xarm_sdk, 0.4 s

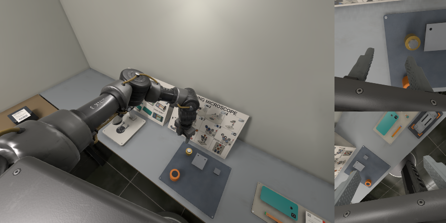R 390 -410 1369, 0 0 -100, -77 -64 0, 110. L 546 86 940, 0 0 -100, -53 -85 0, 55. Base. Head 20 48. Camera 124 26 1624, 63 23 -74, 34 -94 0
right.set_servo_cartesian([390.4, -410.1, 1368.8, 179.8, 0.0, -50.0])
right.set_gripper_position(850)
left.set_servo_cartesian([546.1, 85.9, 940.1, -179.9, 0.1, -32.2])
left.set_gripper_position(429)
base.move(0.0, 0.0, 0.0)
head.move(20.1, 48.1)

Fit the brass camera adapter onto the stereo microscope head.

right.set_servo_cartesian([390.2, -409.8, 1368.9, 179.8, 0.0, -50.0])
left.set_servo_cartesian([527.1, 37.9, 894.7, -179.9, 0.1, -32.7])
base.move(-0.1, 0.0, 0.0)
